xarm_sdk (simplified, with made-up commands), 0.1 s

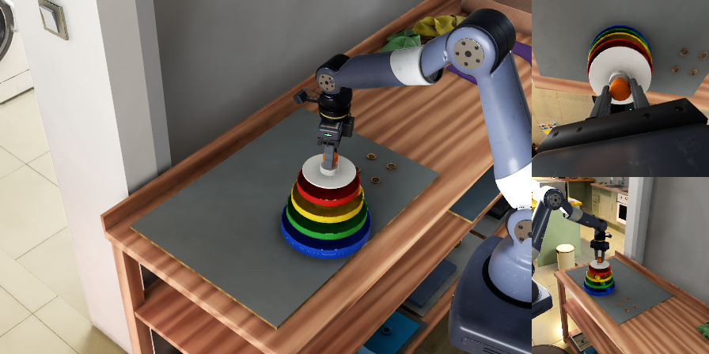R 533 -86 229, 1 0 -100, 22 -98 1, 35. Base. Camera 63 1135 1280, 35 -67 -65, -89 -46 0
arm.set_servo_cartesian([532.8, -85.7, 228.5, 179.7, -0.3, 12.5])
arm.set_gripper_position(272)
base.move(0.0, 0.0, 0.0)

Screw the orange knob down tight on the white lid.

arm.set_servo_cartesian([533.3, -85.4, 226.1, 179.7, -0.3, 8.5])
arm.set_gripper_position(251)
base.move(0.1, 0.0, 0.0)
